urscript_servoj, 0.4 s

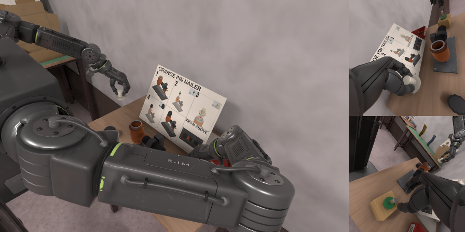R joints 76 57 -105 94 121 -54 -87, 438 -214 169, 1 0 -100, -26 97 0, 34, tips 13 16 105, 20 62 106, 6 63 105, -8 33 55, -18 33 50. L joints 97 73 -121 111 90 -30 -11, 471 276 229, -1 0 -100, -71 70 1, 18, tips 12 -23 104, 20 -51 106, 6 -54 105, -8 -36 47, -19 -35 42. Torso joints 869. Base. Camera 32 -501 795, 55 55 -63, 71 -70 1
servoj([1.3341, 0.9951, -1.8314, 1.6423, 2.1196, -0.9499, -1.5151]) # right
rq_move(147) # right
set_thumb([0.013, 0.016, 0.105]) # right
set_index([0.020, 0.062, 0.106]) # right
set_middle([0.006, 0.063, 0.105]) # right
set_ring([-0.008, 0.033, 0.055]) # right
set_little([-0.018, 0.033, 0.050]) # right
servoj([1.6899, 1.2749, -2.1144, 1.9357, 1.5679, -0.5216, -0.1873]) # left
rq_move(199) # left
set_thumb([0.012, -0.023, 0.104]) # left
set_index([0.020, -0.051, 0.106]) # left
set_middle([0.006, -0.054, 0.105]) # left
set_ring([-0.008, -0.036, 0.047]) # left
set_little([-0.019, -0.035, 0.042]) # left
set_torso([0.869])
set_base([0.000, 0.000, 0.0000])

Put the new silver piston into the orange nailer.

servoj([1.2786, 0.9689, -1.8296, 1.5993, 2.1180, -0.9188, -1.5535]) # right
rq_move(148) # right
set_middle([0.006, 0.062, 0.105]) # right
rq_move(246) # left
set_thumb([0.014, -0.032, 0.102]) # left
set_index([0.019, -0.046, 0.104]) # left
set_middle([0.005, -0.050, 0.104]) # left
set_ring([-0.008, -0.036, 0.046]) # left
set_little([-0.018, -0.035, 0.042]) # left
set_base([0.000, 0.000, 0.0001])
